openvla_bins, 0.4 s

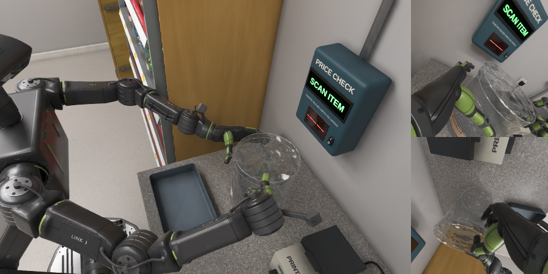R 157 124 755, 18 -57 80, -3 81 58, 26, tips 16 19 106, 16 75 107, 6 44 74, -10 40 66, -22 40 59. L 140 50 878, 55 75 -37, -82 41 -40, 96, tips 15 36 106, 21 -130 107, 4 -130 108, -12 -131 105, -31 -125 83. Camera 835, 0 -70 -71

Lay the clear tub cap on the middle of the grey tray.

130 123 133 128 128 128 67 128 128 128 128 128 128 128 128 128 128 128 128 128 128 128 128 128 128 128 128 128 255 128 128 128 128 128 128 128 128 128 128 128 128 128 128 128
